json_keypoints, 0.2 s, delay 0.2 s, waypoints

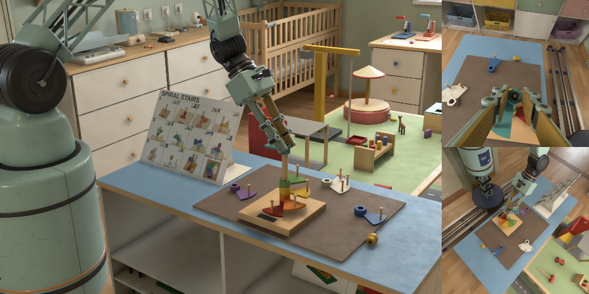R 690 -246 247, -2 -61 -79, -100 3 0, 31. Camera -590 -1068 839, 71 60 -37, 63 -78 -4
{"arm": {"points": [692.3, -173.5, 342.2, 715.5, -247.1, 246.9, 664.7, -245.7, 247.0]}}

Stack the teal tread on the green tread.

{"arm": {"points": [691.8, -174.2, 286.9, 700.3, -246.8, 191.3, 680.3, -246.3, 191.2]}}
